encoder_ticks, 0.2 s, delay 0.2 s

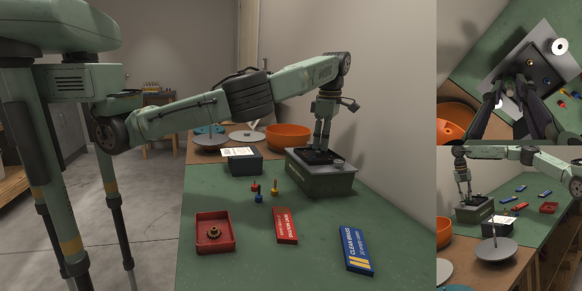R joints 31 106 -88 68 -76 98 83, 840 43 130, -1 0 -100, -71 -71 1, 26. Torso joints 616. Base. Camera 430 -610 382, 9 93 -35, 99 -10 -2
2402,3258,1048,2818,1188,3168,2991,26,616,0,0,2048

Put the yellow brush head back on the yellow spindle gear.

2401,3260,1050,2816,1190,3170,2990,31,616,0,0,2048
